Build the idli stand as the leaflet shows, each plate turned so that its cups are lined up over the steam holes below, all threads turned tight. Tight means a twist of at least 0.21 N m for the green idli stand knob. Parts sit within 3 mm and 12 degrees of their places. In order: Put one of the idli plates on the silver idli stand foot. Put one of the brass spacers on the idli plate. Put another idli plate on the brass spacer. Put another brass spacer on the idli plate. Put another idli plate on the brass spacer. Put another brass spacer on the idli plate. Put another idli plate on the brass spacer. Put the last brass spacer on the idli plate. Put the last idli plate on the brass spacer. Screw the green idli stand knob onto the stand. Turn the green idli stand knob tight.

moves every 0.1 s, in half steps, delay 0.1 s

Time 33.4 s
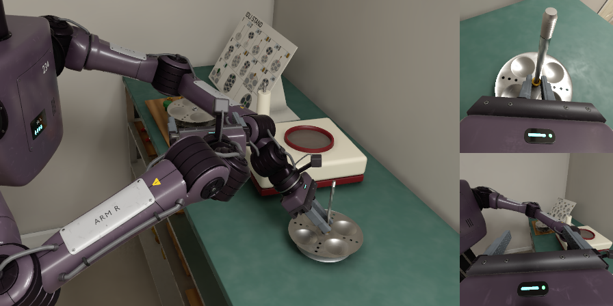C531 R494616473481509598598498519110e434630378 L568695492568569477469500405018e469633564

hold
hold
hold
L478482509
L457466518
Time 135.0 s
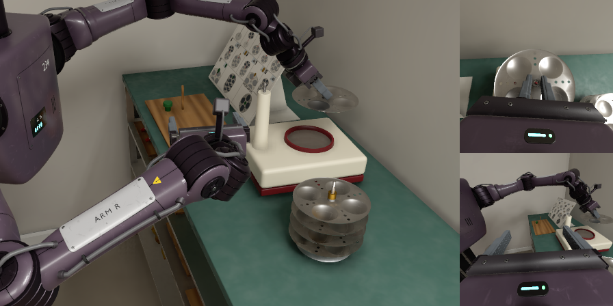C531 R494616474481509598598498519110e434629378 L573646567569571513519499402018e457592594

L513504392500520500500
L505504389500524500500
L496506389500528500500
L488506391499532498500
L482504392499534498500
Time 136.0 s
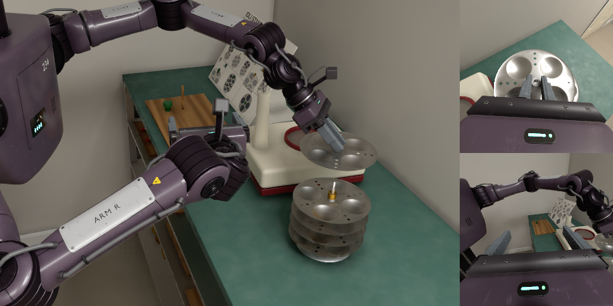C531 R494616473481509598598498519110e434629378 L571650506565572474463500407018e468593574

L482510431500524500500
L488514459499514498500
L492520484499506498500
L496514497
L498504501498500501500
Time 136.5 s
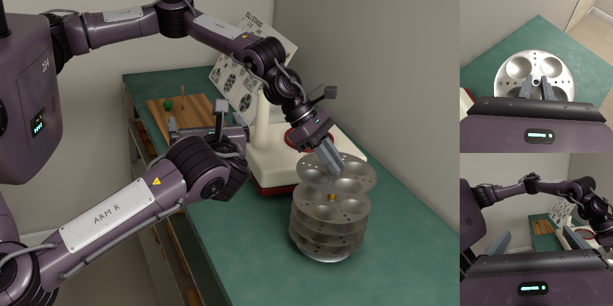C531 R494616473481509598598498519110e434629378 L568655492560571464449500414018e471595568

hold
hold
L496498502
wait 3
L496498505
hold
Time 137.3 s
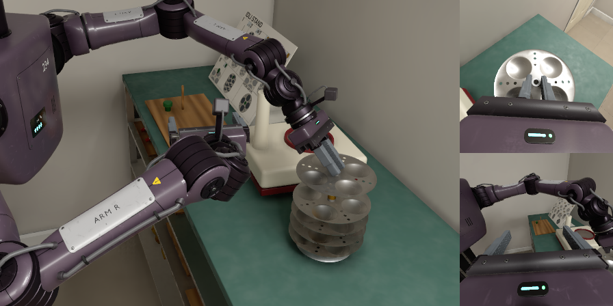C531 R494616473481509598598498519110e434629378 L568656492560572464449499414018e471596568

L497496504
hold
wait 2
L496504500
L497512499
L497518499
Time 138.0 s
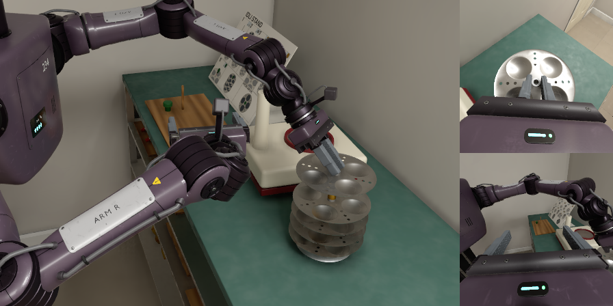C531 R494616473481509598598498519110e434629378 L568656492560572464449499414018e471596569

L496520502
L496526502
L496528502
L496524502
L498516501
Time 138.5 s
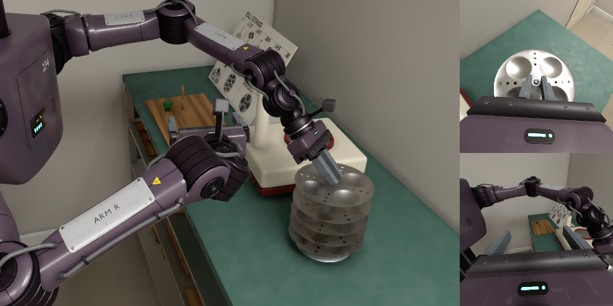C531 R494616473481509598598498519110e434629378 L568664492560572464449499414018e472600568

L498508501
L496500502
L495500503500502500500
hold
hold
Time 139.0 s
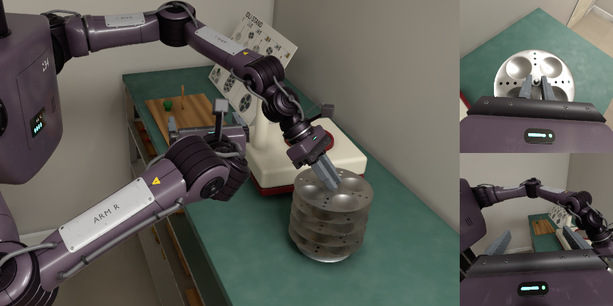C531 R493616473481509598598498519110e434629378 L568665492560571464449499414018e472601568

L498500501501500502518
hold
hold
L497500504
hold
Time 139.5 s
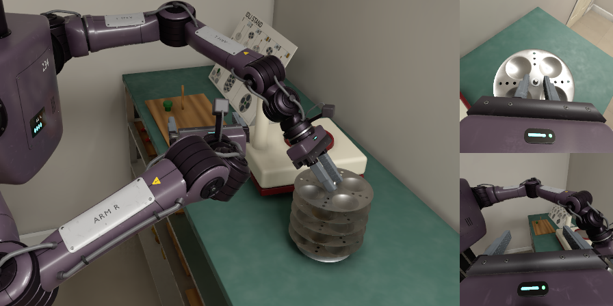C531 R493616473481509598598498519110e434629378 L567666491559572463448499415036e472601568

hold
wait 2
L482484514500498500514
L462468527
L444466543501494502500
L428482560504490507500
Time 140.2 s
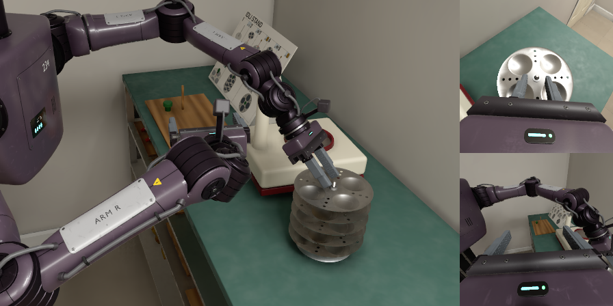C531 R494616473481509598598498519110e434629378 L562662496560572465450500414036e468598577

L422498566503486510500
L422510570504484512500e466490556
L424516571504484512500
L422516570504484512500
L423516572505484513500
